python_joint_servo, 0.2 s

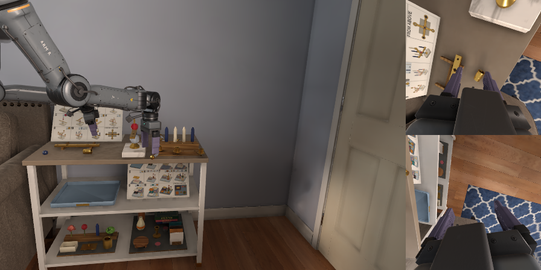R joints 25 -10 -21 60 -3 -86 26, 533 -33 879, 0 0 -100, 0 -100 0, 94. L joints -12 11 5 100 8 -72 -26, 416 408 873, 27 26 -93, -25 -91 -33, 51. Torso joints 590. Base. Camera 51 -1058 1225, 58 78 -24, 81 -59 5
right.servo_j([0.430, -0.173, -0.364, 1.042, -0.045, -1.504, 0.447])
right.gripper.move(0.094)
left.servo_j([-0.212, 0.199, 0.095, 1.747, 0.139, -1.258, -0.461])
left.gripper.move(0.051)
torso.move(0.590)
base.move(0.000, 0.000, 0.000)

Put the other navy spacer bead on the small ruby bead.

right.servo_j([0.431, -0.173, -0.365, 1.041, -0.045, -1.503, 0.447])
left.servo_j([-0.304, 0.205, 0.193, 1.771, -0.035, -1.288, -0.592])
